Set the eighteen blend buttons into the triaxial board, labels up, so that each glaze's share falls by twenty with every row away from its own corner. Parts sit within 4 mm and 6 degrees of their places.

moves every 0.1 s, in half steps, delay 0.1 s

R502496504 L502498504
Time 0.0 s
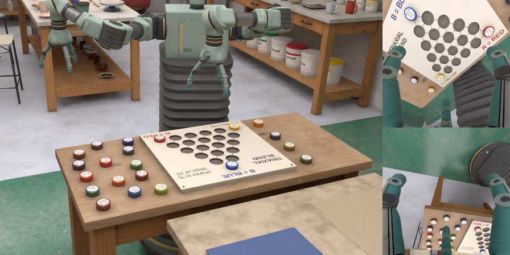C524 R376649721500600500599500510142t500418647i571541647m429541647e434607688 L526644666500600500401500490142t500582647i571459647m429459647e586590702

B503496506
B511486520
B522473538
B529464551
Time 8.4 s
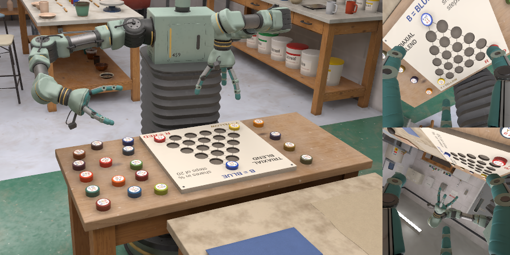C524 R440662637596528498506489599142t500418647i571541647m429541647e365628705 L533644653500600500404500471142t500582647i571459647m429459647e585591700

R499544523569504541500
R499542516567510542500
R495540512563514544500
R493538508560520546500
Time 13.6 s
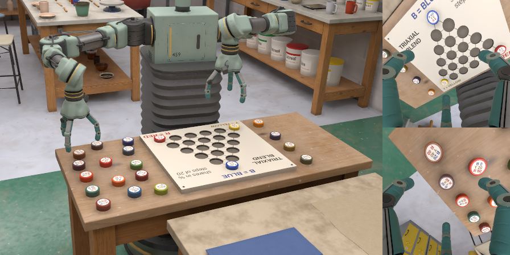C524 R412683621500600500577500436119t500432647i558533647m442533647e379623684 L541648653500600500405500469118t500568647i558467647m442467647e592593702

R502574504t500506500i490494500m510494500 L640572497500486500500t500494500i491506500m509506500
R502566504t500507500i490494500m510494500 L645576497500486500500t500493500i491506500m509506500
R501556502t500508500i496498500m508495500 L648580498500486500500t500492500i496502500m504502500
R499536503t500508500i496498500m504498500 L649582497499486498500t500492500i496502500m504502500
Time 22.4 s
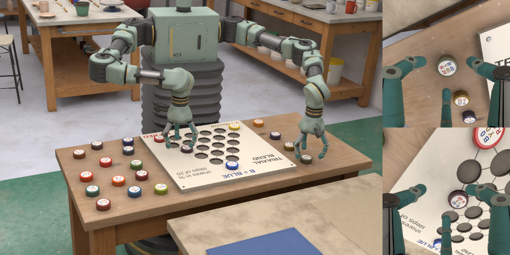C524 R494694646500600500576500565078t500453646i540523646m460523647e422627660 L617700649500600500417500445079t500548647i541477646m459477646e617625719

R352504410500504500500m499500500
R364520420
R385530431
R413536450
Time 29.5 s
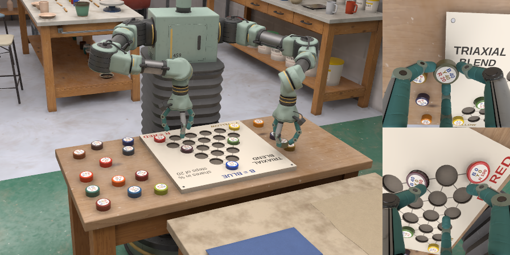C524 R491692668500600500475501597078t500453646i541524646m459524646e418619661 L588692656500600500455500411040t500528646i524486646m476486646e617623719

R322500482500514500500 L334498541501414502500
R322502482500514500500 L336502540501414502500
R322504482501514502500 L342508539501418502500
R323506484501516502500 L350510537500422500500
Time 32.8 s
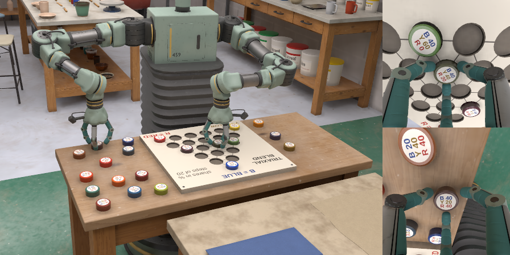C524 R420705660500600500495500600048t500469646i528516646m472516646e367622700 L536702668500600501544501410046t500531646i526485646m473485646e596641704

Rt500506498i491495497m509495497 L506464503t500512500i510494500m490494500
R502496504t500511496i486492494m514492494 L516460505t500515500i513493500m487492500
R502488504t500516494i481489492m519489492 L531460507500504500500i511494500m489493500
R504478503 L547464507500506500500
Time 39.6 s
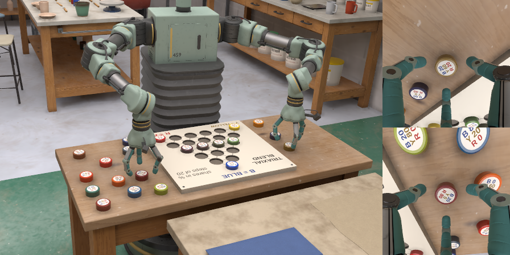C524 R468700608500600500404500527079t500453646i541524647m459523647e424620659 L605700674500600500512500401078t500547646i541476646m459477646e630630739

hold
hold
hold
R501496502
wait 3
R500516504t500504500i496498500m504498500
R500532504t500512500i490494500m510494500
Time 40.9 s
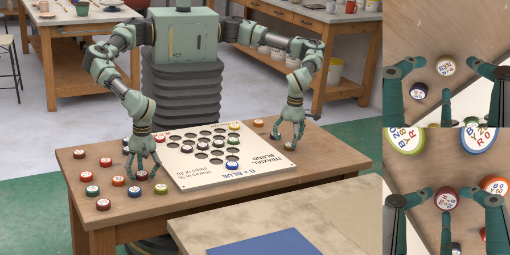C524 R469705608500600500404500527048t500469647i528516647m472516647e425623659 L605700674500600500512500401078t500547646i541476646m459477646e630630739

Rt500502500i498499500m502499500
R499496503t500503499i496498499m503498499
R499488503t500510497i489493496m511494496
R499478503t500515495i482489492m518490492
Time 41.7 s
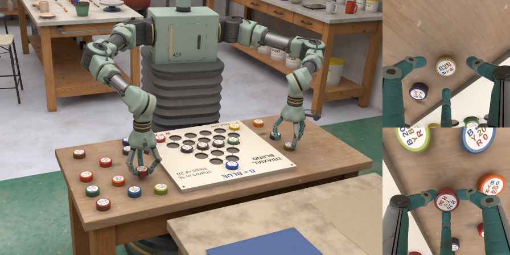C524 R469700610500600500402500520040t500473646i524515646m476514646e423619659 L605700674500600500512500401078t500547646i541476646m459477646e630630739

R522454561500432500500
R529458573500416500500
R533470586502402499500
R537478593502392499500
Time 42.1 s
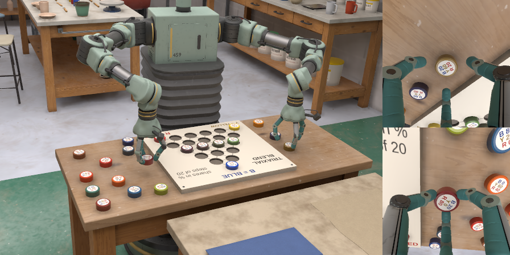C524 R474693620500600499402500480040t500473646i524515646m476514646e419613660 L605700674500600500512500401078t500547646i541476646m459477646e630630739

R539488597502388499500
R540492599500386500500
R541496601500386500500
R541498601500386500500
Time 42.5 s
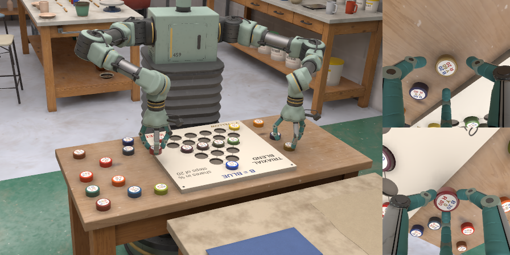C524 R480692635500600499432500427040t500473646i524515646m476514646e418609661 L605700674500600500512500401078t500547646i541476646m459477646e630630739

R541500601501386502500
R540502599501386502500
R538506595502390499500
R535510590502394499500
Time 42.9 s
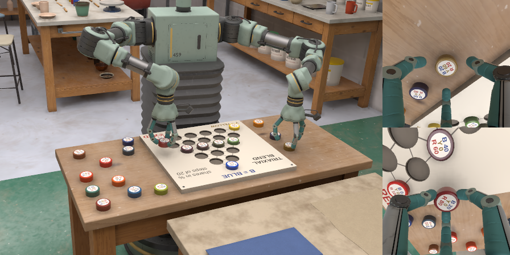C524 R486693648500600499480499402040t500473646i524515646m476514646e421607661 L605700674500600500512500401078t500547646i541476646m459477646e630630739

R530514579502408499500
R525516566500424500500i482488492m519490493
R519518549500444500500
R511520535500462500500
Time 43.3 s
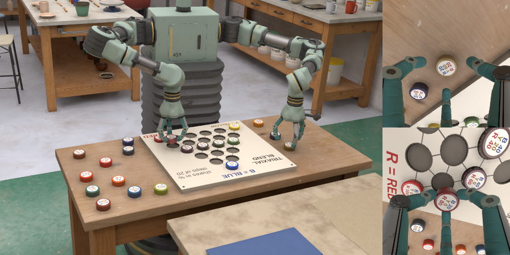C524 R492695661500600499533499405040t500472646i525514646m476514646e428606659 L605700674500600500512500401078t500547646i541476646m459477646e630630739

R504524521502478499500
R501526511
R500524504
R499520503
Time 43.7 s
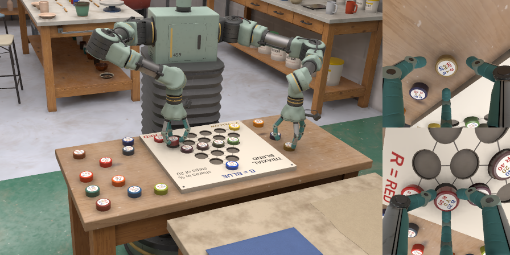C524 R492700663500600500542500409040t500472646i525514646m476514646e429609659 L605700674500600500512500401078t500547646i541476646m459477646e630630739

R499516503
R499514503
R498508501498500501500
hold
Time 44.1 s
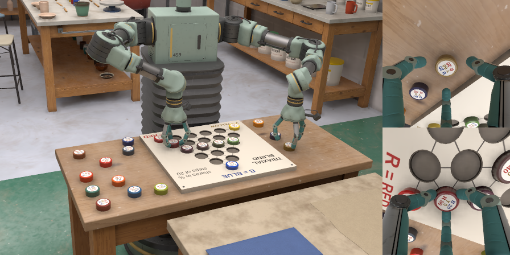C524 R492702663500600500542500409040t500472646i524514646m476514647e430611658 L605700674500600500512500401078t500547646i541476646m459477646e630630739

hold
hold
Ri481490492m518490491
hold
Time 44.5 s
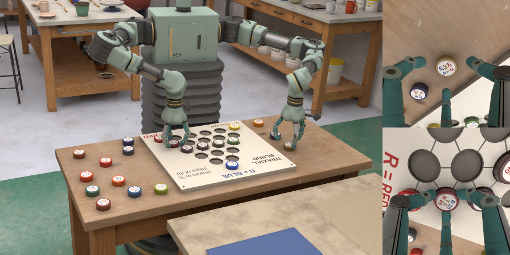C524 R492702663500600500542500409040t500472646i525514646m476514646e430611658 L605700674500600500512500401078t500547646i541476646m459477646e630630739

Rt500508497i490495496m509495496
Rt500499500i500499500m500500501
Rt500498500i501500500m499501500
Rt500498500i502501500m498501500
R496492502t500497500i503502500m497502500
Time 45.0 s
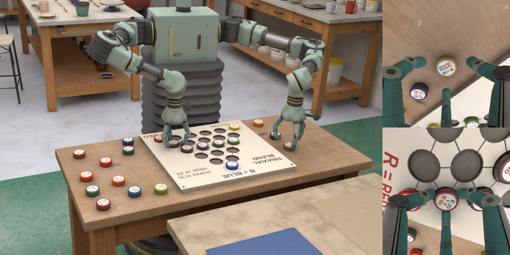C524 R493702663500600500542500409044t500469646i526514646m474514646e430611658 L605700674500600500512500401078t500547646i541476646m459477646e630630739

R496482502t500493500i507505500m492505500
R493470499t500484500i515509500m484510500
R486462494500504500500i512508500m487508500
R470458486500510500500i508505500
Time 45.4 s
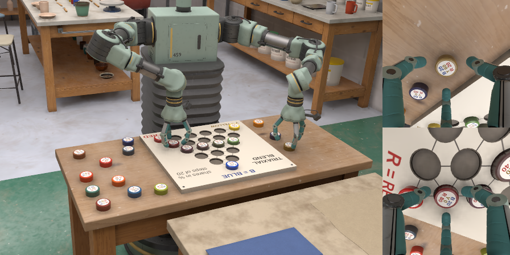C524 R492699663500600500542500409073t500456646i538522646m462522647e429608659 L605700674500600500512500401078t500547646i541476646m459477646e630630739

R450460474500516500500
R427464459500524500500
R404470444500532500500
R384476432500538500500
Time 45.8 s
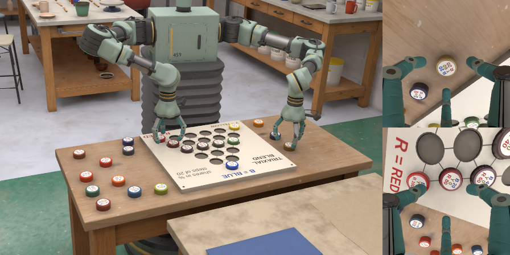C524 R485694659500600500533500406079t500453646i541524646m459524646e423605660 L605700674500600500512500401078t500547646i541476646m459477646e630630739

R369484426500542500500
R362490420500544500500
R359496420500546500500
R361504419500546500500e421508543
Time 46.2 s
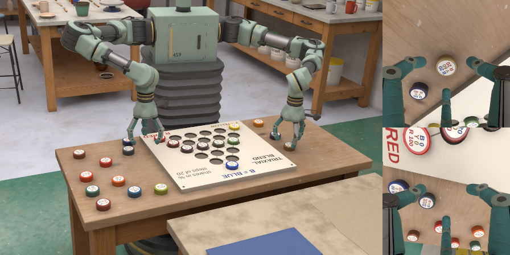C524 R462692645500600500508500400079t500453646i541524646m459524646e401605669 L605700674500600500512500401078t500547646i541476646m459477646e630630739

R367512422500546500500
R380522429500540500500
R396526439498534501500
R417532453498526501500
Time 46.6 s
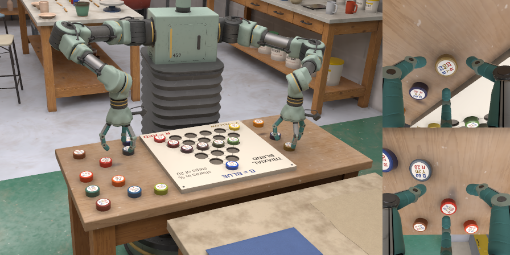C524 R442695633501600500485501401079t500453646i541524646m459524646e392607674 L605700674500600500512500401078t500547646i541476646m459477646e630630739

R441536468498520501500
R463530481
R482518491498506501500
hold
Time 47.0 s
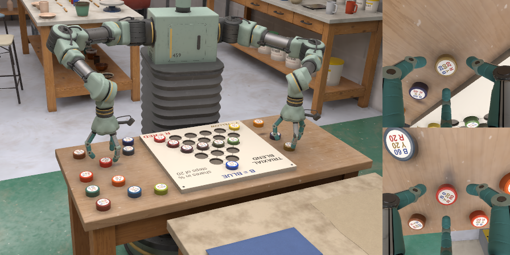C524 R434700629500600500477500403079t500453646i541524646m459524646e390611675 L605700674500600500512500401078t500547646i541476646m459477646e630630739

R498500501
hold
hold
R499516503t500508500i493496500m507496500
R499532503t500512500i490494500m510494500
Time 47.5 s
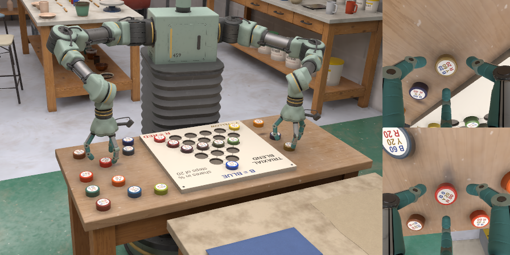C524 R434700628500600500476500403078t500453646i541524646m459524646e390611675 L605700674500600500512500401078t500547646i541476646m459477646e630630739

R499534503t500512500i490494500m510494500
Rt500512500i490494500m510494500
Rt500510500i490494500m510494500
Rt500504499i495497499m505497499
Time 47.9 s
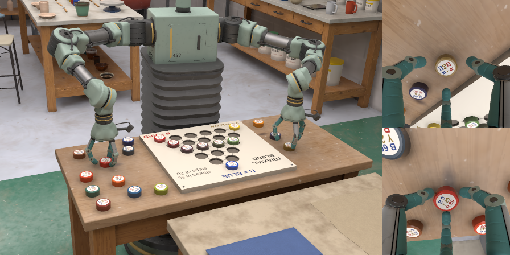C524 R434705628500600500476500403046t500470647i527516647m473516647e391614675 L605700674500600500512500401078t500547646i541476646m459477646e630630739

Rt500507497i490494496m510494496
R502496504t500512495i484491493m516491493
R501488502t500513495i483491493m517491493
R502478504500502500500i484491493m516491493
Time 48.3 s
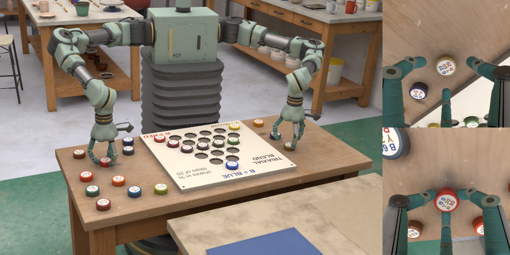C524 R434705628500600500476500403040t500472645i525514646m476514646e391614675 L605700674500600500512500401078t500547646i541476646m459477646e630630739

R506464508500508500500
R512456514500516500500
R524450526500530500500
R538450534500546500500
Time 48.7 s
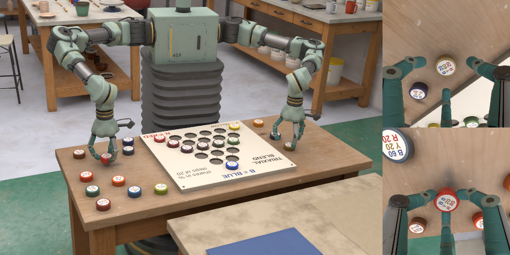C524 R436700630500600500470500405040t500472645i525514645m476514646e390611675 L605700674500600500512500401078t500547646i541476646m459477646e630630739

R554452548500564500500
R567458560500580500500
R580468571500594500500
R585478578500602500500
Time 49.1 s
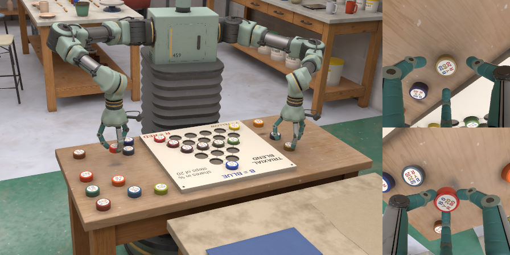C524 R444694637500600500441500419040t500472645i525514645m476514646e390609676 L605700674500600500512500401078t500547646i541476646m459477646e630630739

R589486580502608499500
R591490581502610499500e543506469
R590494582502612499500e554508465
R591494581500612500500e559514463
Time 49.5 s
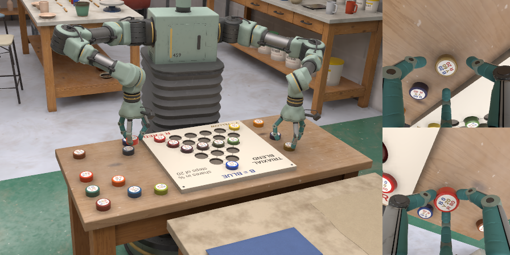C524 R460692650500600500404500471040t500472645i525514645m476514646e396609671 L605700674500600500512500401078t500547646i541476646m459477646e630629739

R591500584500612500500i485490493e566522462
R590500582500610500500e570530462
R590502582499610498500
R590504582499610498500
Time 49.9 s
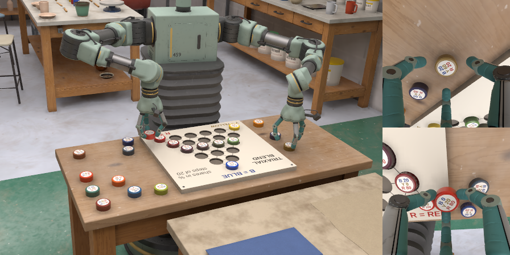C524 R474692663500600500405500530040t500472645i525514645m476514645e407613665 L605700674500600500512500401078t500547646i541476646m459477646e630630739

R586508579500608500500
R581510575502602499500
R572514566502590499500
R560518555499574498500
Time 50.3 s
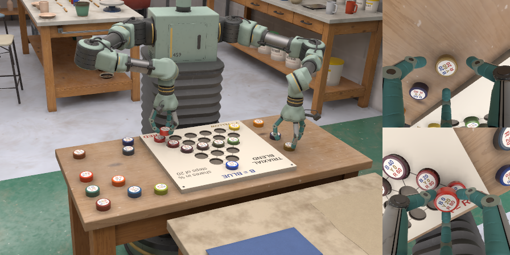C524 R487694674500600500435500576040t500472645i525514645m476514645e420620660 L605700674500600500512500401078t500547646i541476646m459477646e630630739

R543520541500556500500
R529522530500538500500
R515522517500522500500
R507524510
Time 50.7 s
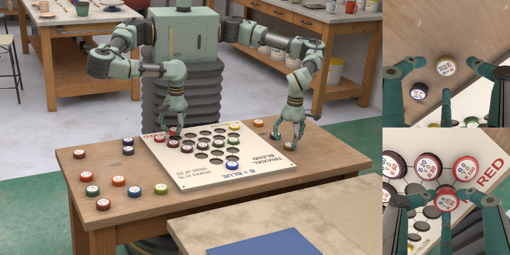C524 R494697680500600500456500590040t500472645i525514645m476514645e428627659 L605700674500600500512500401078t500547646i541476646m459477646e630630739

R500524504
R498522501
R496518502
R498514501
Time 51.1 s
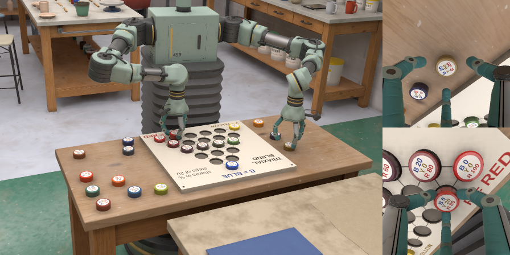C524 R494701680500600500458500591040t500472645i525514645m476514645e428629659 L605700674500600500512500401078t500547646i541476646m459477646e630630739

Rm514491493
hold
hold
hold
hold
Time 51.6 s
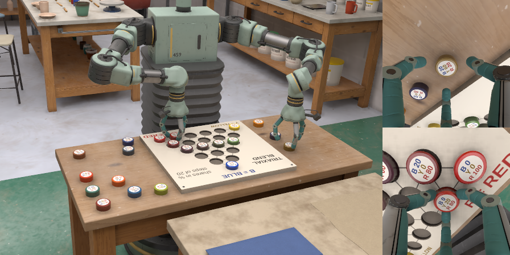C524 R494703680500600500458500591041t500472646i525514645m475514645e428630659 L605700674500600500512500401078t500547646i541476646m459477646e630630739

hold
R496498502
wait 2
Rt500506498i492495497m507495497
Rt500501500i500500501m501500500
Rt500499500i501501500m499501500
R496496502500502500500t500497500i502501500m498501500
R496488502t500496500i503502500m497502500
R496476500t500492500i508504500m493504500
R488464495499504498500t500485501i514508501m487508501
